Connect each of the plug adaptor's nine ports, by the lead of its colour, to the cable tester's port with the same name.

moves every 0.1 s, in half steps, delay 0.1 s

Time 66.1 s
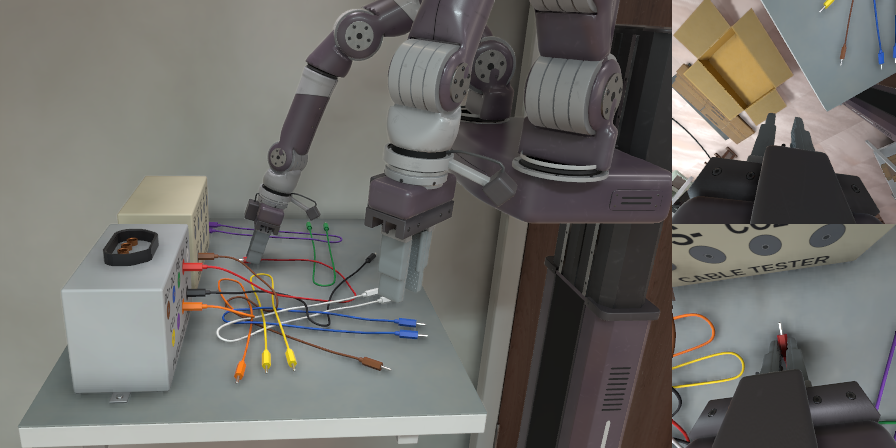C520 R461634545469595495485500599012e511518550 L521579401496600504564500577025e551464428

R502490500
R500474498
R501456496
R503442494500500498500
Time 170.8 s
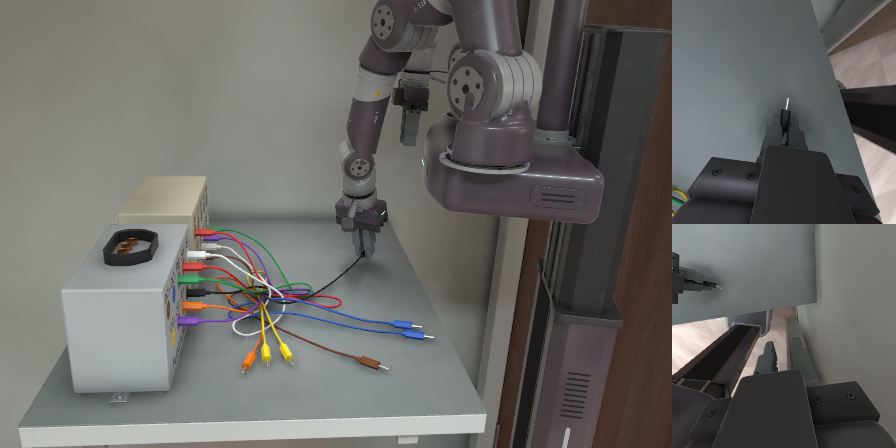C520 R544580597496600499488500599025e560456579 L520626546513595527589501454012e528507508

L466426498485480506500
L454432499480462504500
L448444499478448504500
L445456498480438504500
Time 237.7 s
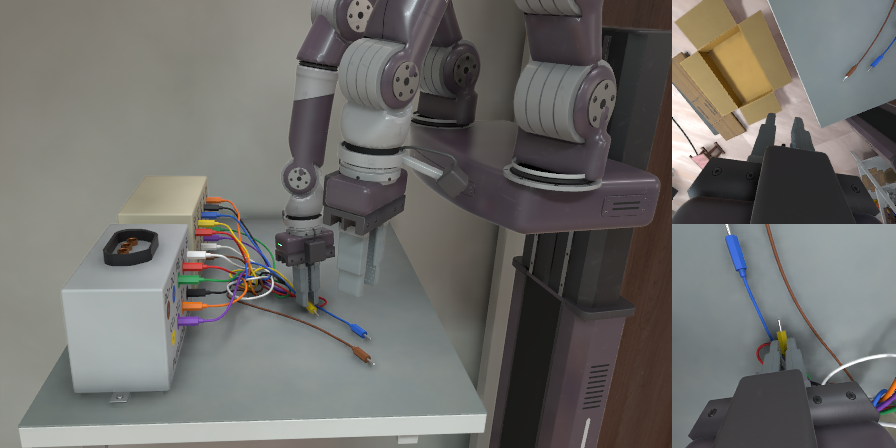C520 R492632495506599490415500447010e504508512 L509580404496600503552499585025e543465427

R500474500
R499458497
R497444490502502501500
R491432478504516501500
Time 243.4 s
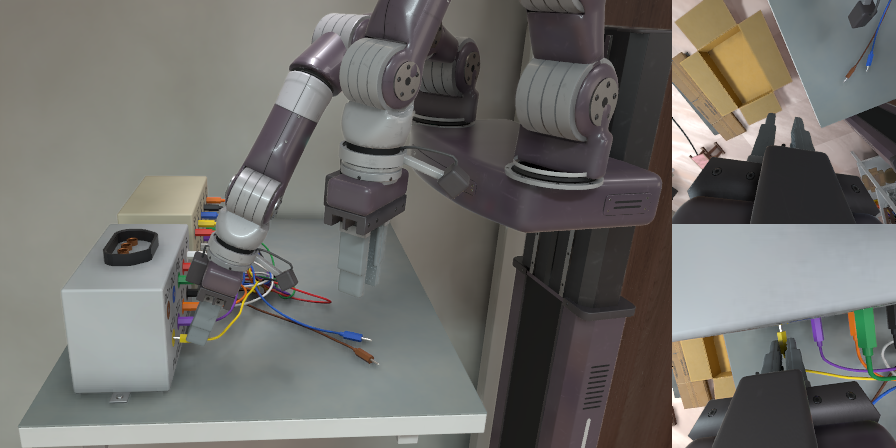C520 R453621444464593496490500600010e505519485 L510580404496600503552499585025e543465427

R469494498
R463494496
R467496497497500508500
R469496498
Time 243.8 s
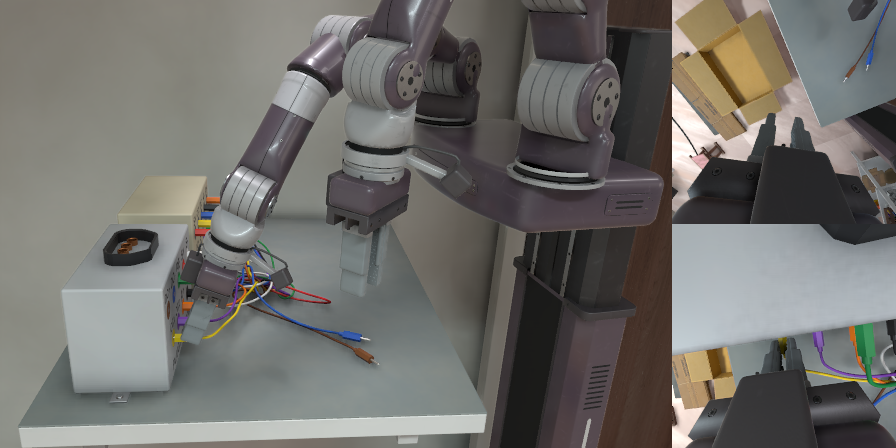C520 R451621444464593496490500600010e504520485 L510580404496600503552499585025e543465427

R465496497
R463496496499502510500
hold
hold
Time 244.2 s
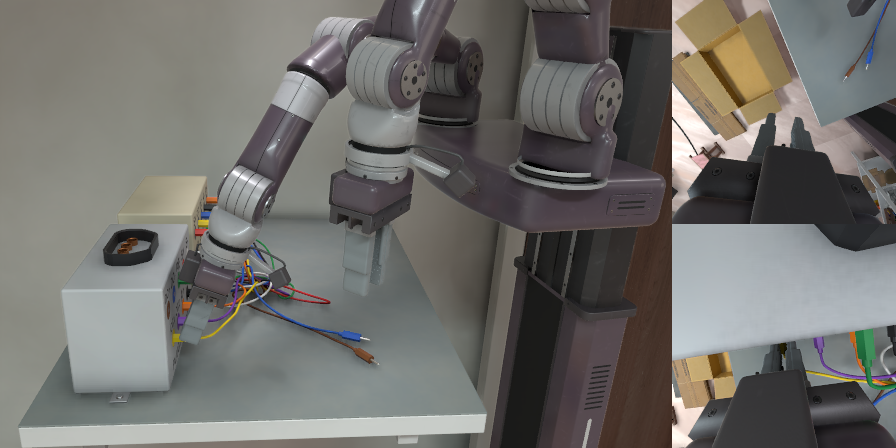C520 R451621444464593496490500600010e503521485 L511579404496600503552499585025e543465427

hold
R460494495498500506500
R456492493499500504500
hold
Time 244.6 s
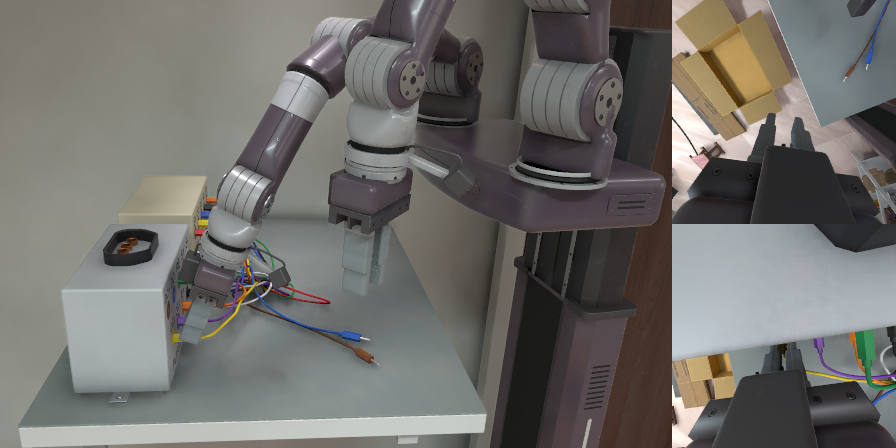C520 R451621444466594496490500600010e503521486 L510579404496600503552499585025e543465427

R456492493
hold
hold
R477496499498500506500
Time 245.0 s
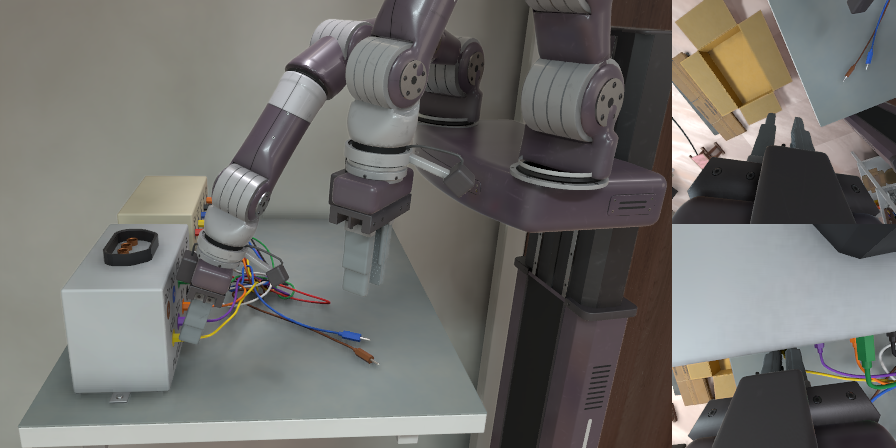C520 R451621444467594497490500600010e502522486 L510579404496600503552499585025e543465427

R497498501497500501510
R501500503499500502500
R501500503501500503500
hold
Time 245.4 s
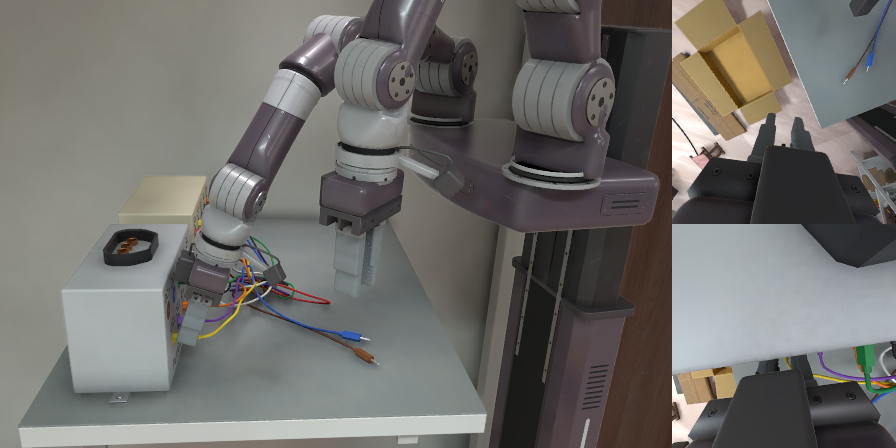C520 R450621444467594497490500600020e503520486 L508580404497600503552499585025e543465427

hold
hold
R503498503
R511498506
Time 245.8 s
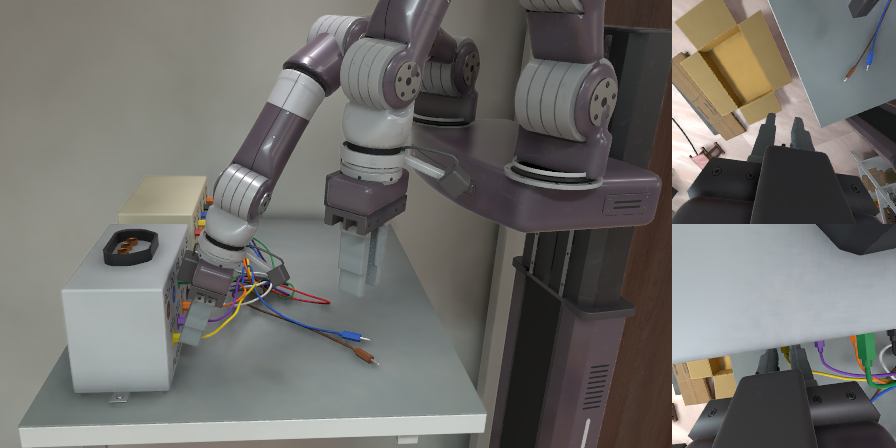C520 R452621444467594497490500600020e503520485 L509580404496600503552499585025e543465427

R523494506
R544488508499500497500
R563484515500496494500
R575480521501480492500
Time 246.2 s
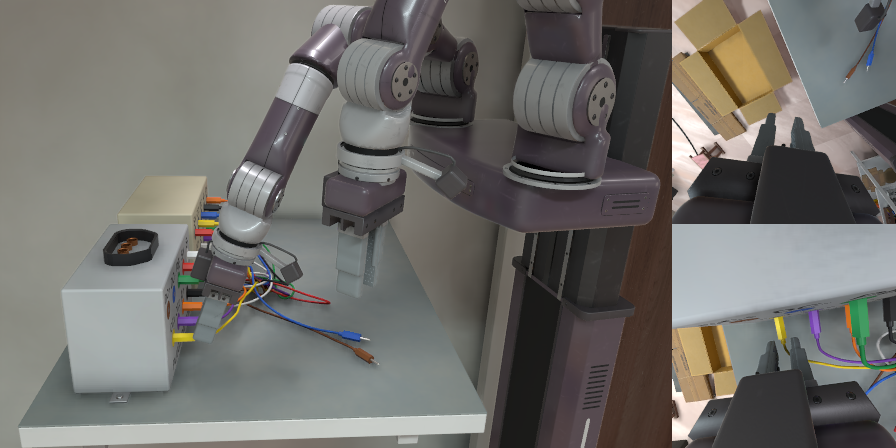C520 R459619445468595496489501599020e507513485 L509580404496600503552499585025e543465427

R588482528504460487500
R574480525504444487500
R560486522506436489504
R548490520505432491500
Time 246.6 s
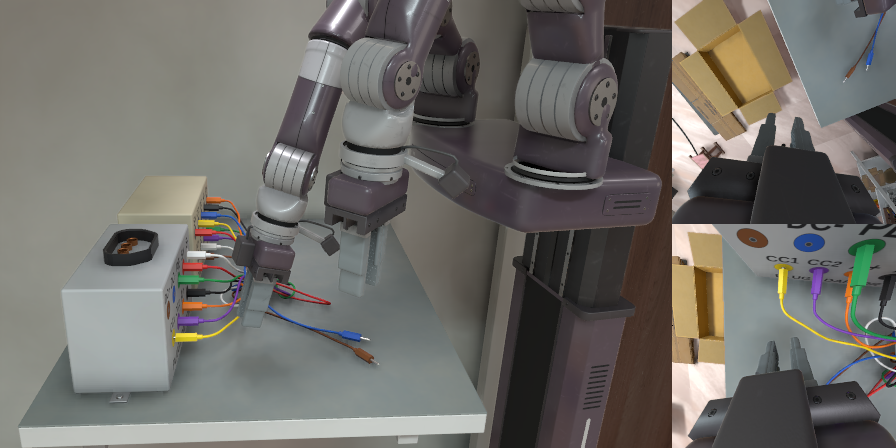C520 R475615450478597489454500589024e511502488 L509580404496600503552499585025e543465427

R542490519505430491500
R540490518504430493500
R539492517504430495500
R536492518503432497500
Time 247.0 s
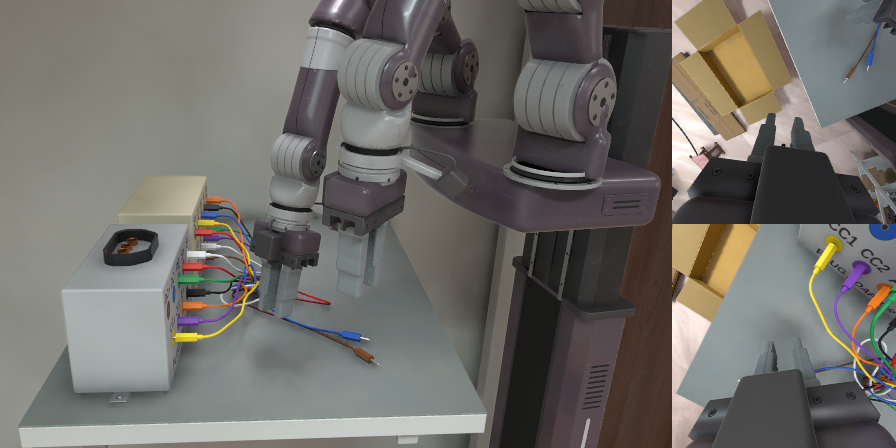C520 R483614453489598483416500554024e510496490 L509580404496600503552499585025e543465427

R534492518503432497500
R532494517503430499500
R530494518501430498500
R529496520501430498500
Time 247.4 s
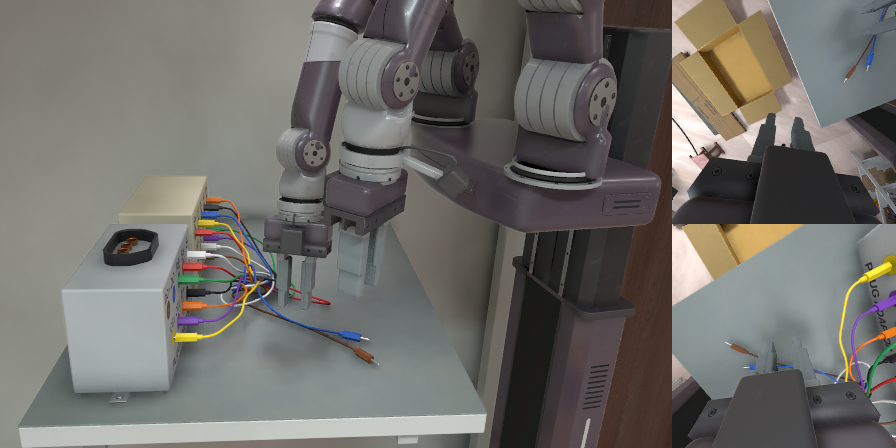C520 R490613457499598482400500506024e511495493 L509580404496600503552499585025e543465427

R530496518500430500500
R530496518498430499500
R529498520498430499500
R529500520498430499500
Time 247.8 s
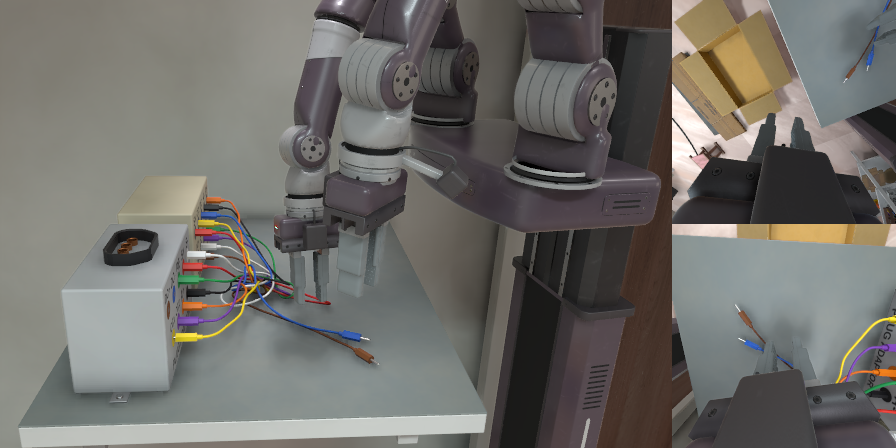C520 R496612460509598484410500456024e512494496 L509580404496600503552499585025e543465427

R527502520497430497517
R528504522497432495500
R530506525496432494500
R533514526494434492500
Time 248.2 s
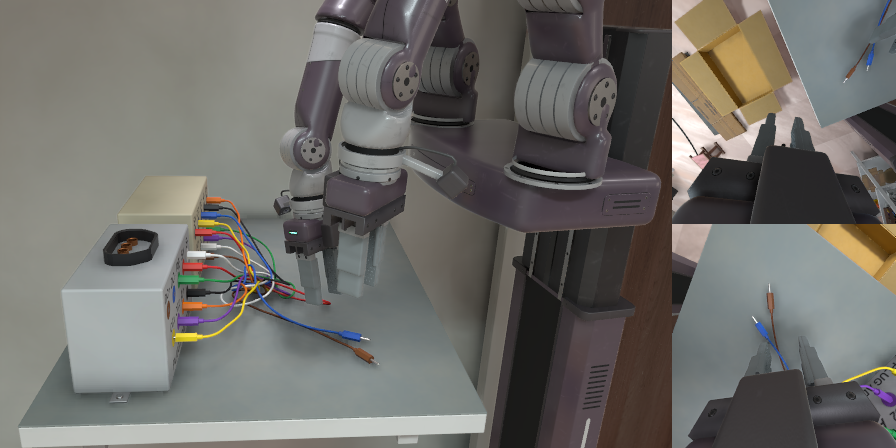C520 R502613465519598488444501417041e512496497 L509580404496600503552499585025e543465427

R535526529495442490500
R532540525495466490500
R525548519495488490500
R514544513
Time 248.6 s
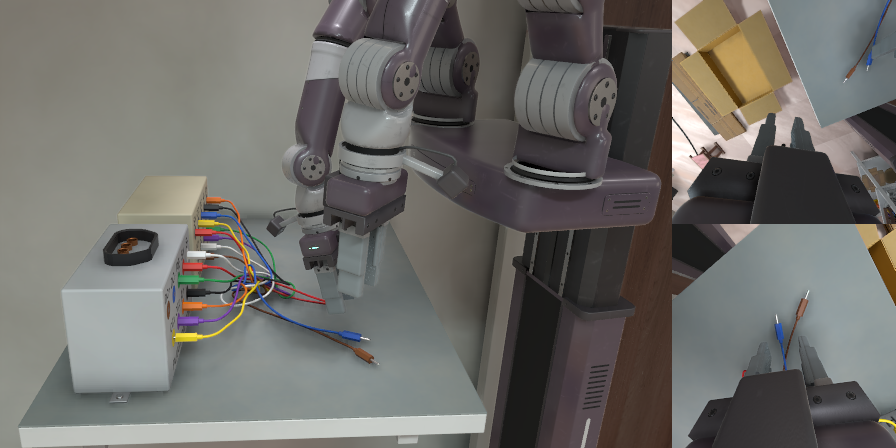C520 R508622469529595491469501405041e510503496 L509580404496600503552499585025e543465427

R506530506
R501514503500500500500
R503504503
hold
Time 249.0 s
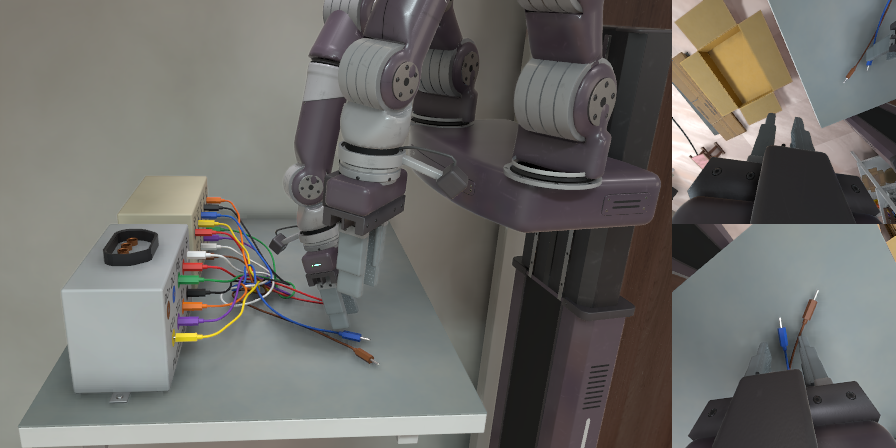C520 R509626470530595491470501405041e509507496 L509580404496600503552499585025e543465427

hold
hold
R501500503500500500478
R504502501
R508506503497502501500
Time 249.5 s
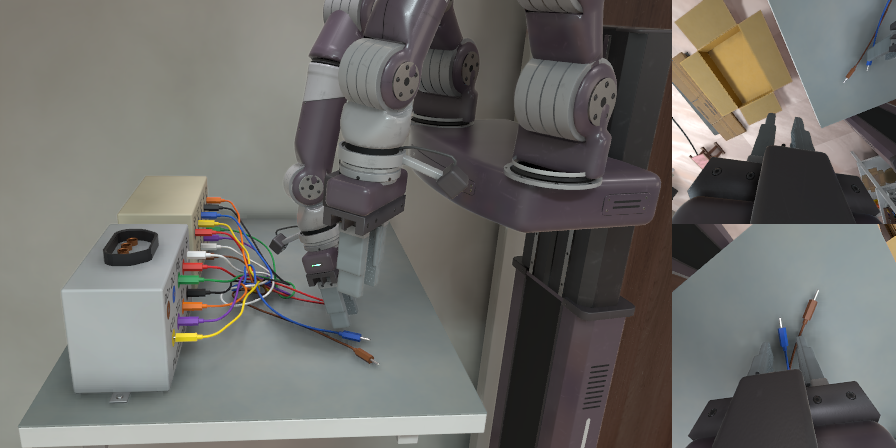C520 R509626470530595491470501405019e509508496 L509580404496600503552499585025e543465427

R508512503
R506516502
R503520503
R503522503
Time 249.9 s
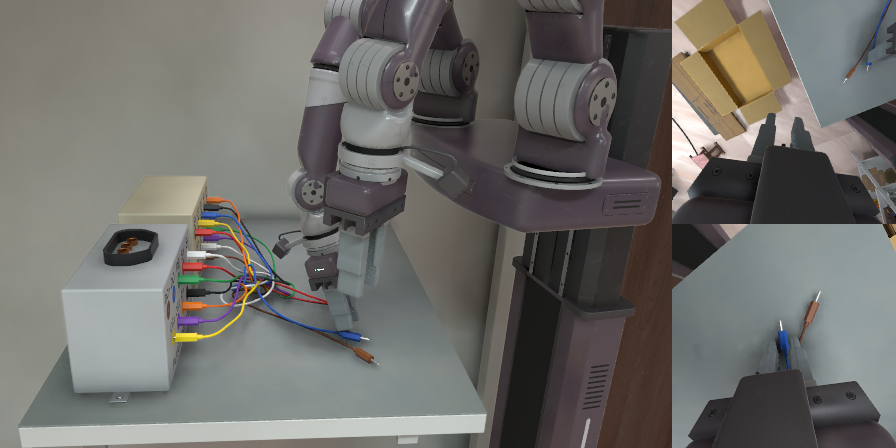C520 R510629470529595490469500405019e510509495 L509580404496600503552499585025e543465427

R501518503
R501512503
R501506503
R501506503
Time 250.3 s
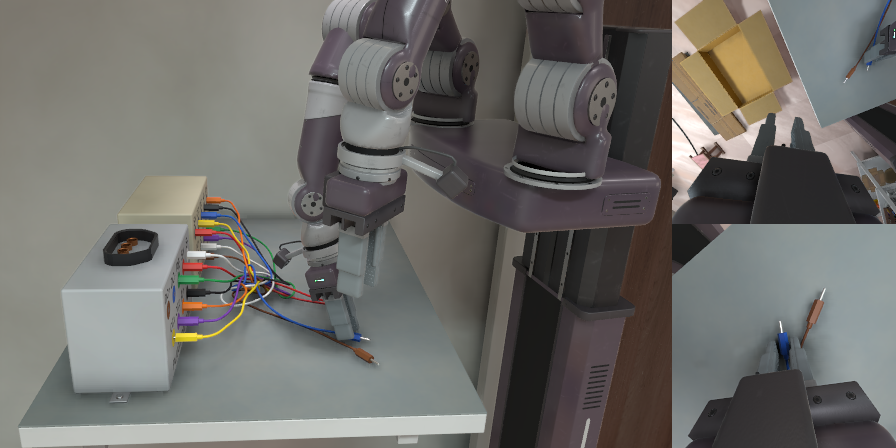C520 R510633470529595490469500405019e509513495 L509580404496600503552499585025e543465427

R501508503
hold
R501508503500500500481
hold
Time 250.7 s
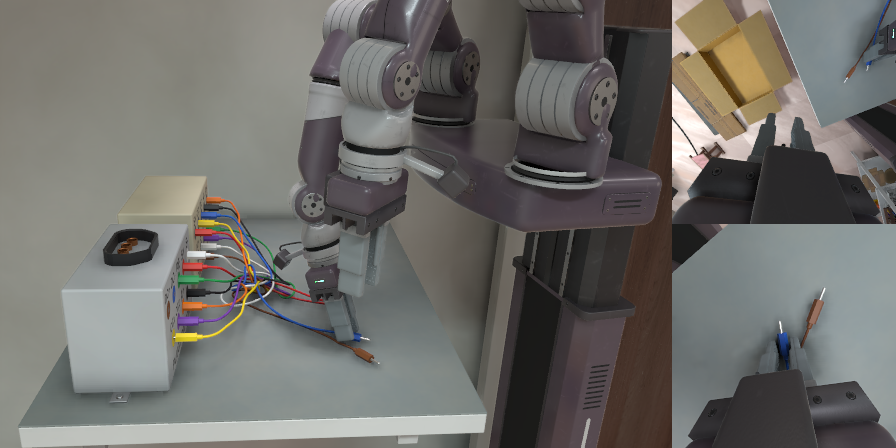C520 R510633470529595490469499405019e509514495 L509580404496600503552499585025e543465427

R501506503
hold
hold
hold
R501492503
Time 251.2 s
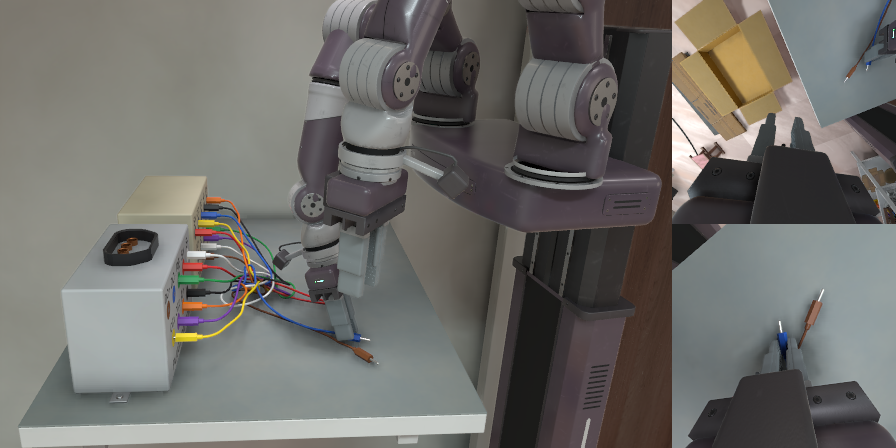C520 R510633470529595489469499405012e509514495 L509580404496600503552499585025e543465427

R499476502500500500500
R496458501499500502500
R494444500
R487432496503512505500
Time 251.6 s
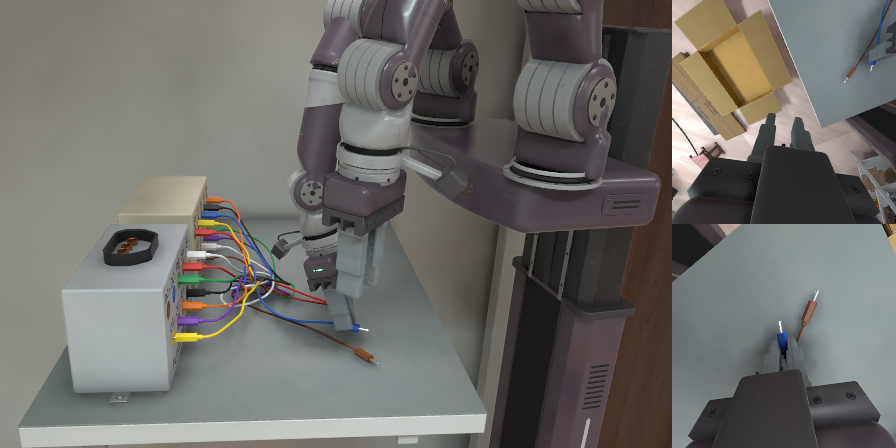C520 R509626470528595489469498405012e510506497 L509580404496600503552499585025e543465427

R478426490504526508500
R473434487504544508500
R468448487504558506500
R468460487506564506500
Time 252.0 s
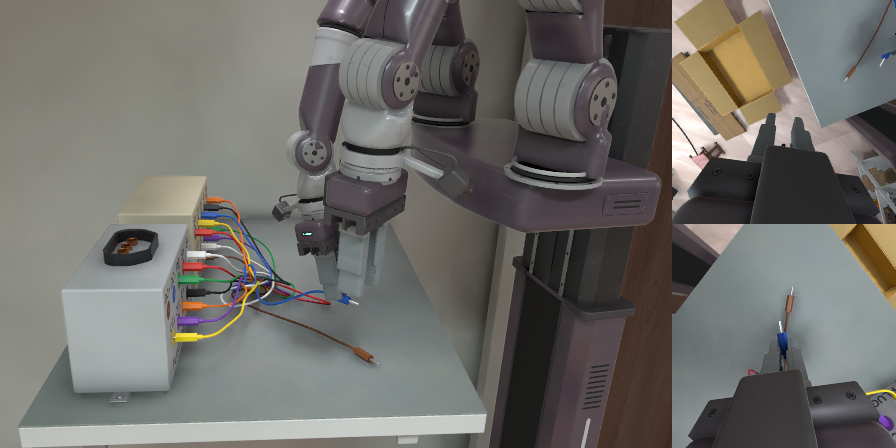C520 R503612467519597484441498419012e513494500 L509580404496600503552499585025e543465427

R472470488507564504500
R472476488505566504500e500474494 Le502500501
R473480491503566503500
R473482491503566503500
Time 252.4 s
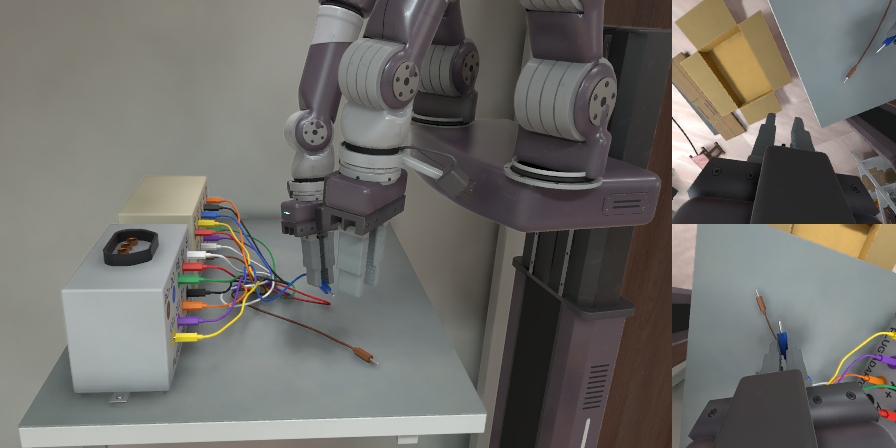C520 R497606464508598482410499456012e513488499 L509580404496600503552499585025e543465427

R473482491504566501500
R473486491502568501500
R473488491502568501500
R473488491502566501500
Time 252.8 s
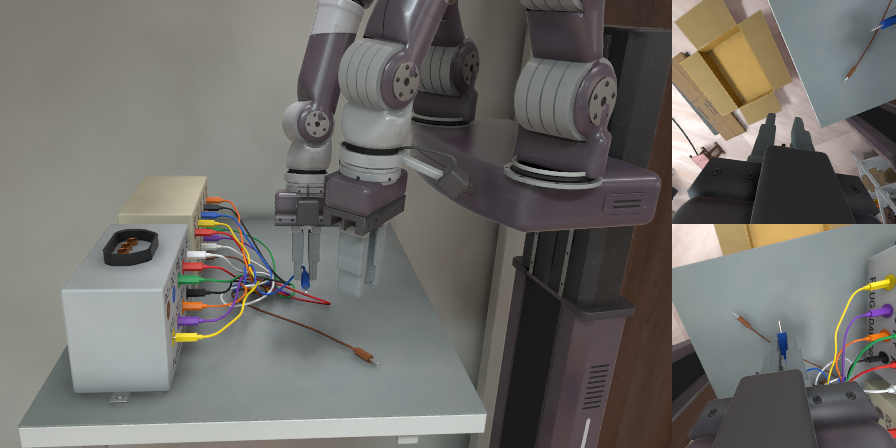C520 R490603461498598482400499505012e513486497 L509580404496600503552499585025e543465427

R473490493500566500500
R473492493500568500500
R473492493500568500500
R471492492497568501500
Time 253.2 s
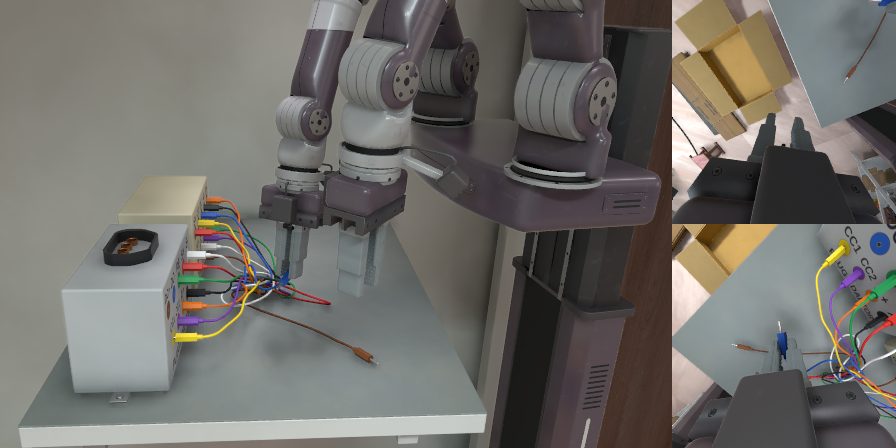C520 R484602459491599486414499551012e512485495 L509580404496600503552499585025e543465427

R469492492497568503500
R469494492497568503500
R467496491496566505500
R461498489496566507500
